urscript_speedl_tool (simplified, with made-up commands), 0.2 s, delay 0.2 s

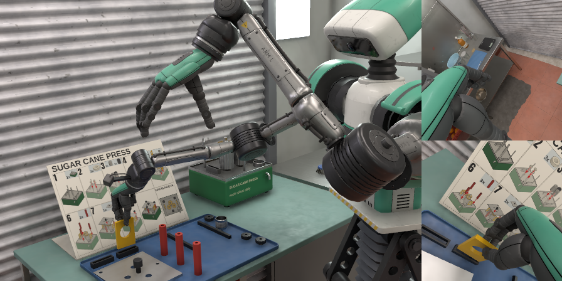R -283 622 1415, 0 100 0, -66 0 75, 3, tips 15 37 124, 23 55 125, 7 54 126, -9 41 57, -21 41 52. L -68 213 889, 0 100 0, 98 0 19, 96, tips 15 12 123, 21 -106 124, 4 -106 125, -13 -107 122, -28 -104 102. Base. Camera 739, -1 26 96, 100 4 0

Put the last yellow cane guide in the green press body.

right: speedl(in_tool([0.000, 0.000, -0.004, 0.00, 0.00, 0.00]), a=5)
right: rq_move(255)
right: set_thumb([0.000, 0.000, 0.000])
right: set_index([0.000, 0.000, 0.000])
right: set_middle([0.000, 0.000, 0.000])
right: set_ring([0.002, 0.009, -0.004])
right: set_little([0.000, 0.000, 0.000])
left: speedl(in_tool([0.000, 0.000, 0.000, 0.00, 0.00, 0.00]), a=5)
left: rq_move(0)
left: set_thumb([0.000, 0.000, 0.000])
left: set_index([0.000, 0.000, 0.000])
left: set_middle([0.000, 0.000, 0.000])
left: set_ring([0.000, 0.000, 0.000])
left: set_little([0.000, 0.000, 0.000])
set_base([0.000, 0.000, 0.00])
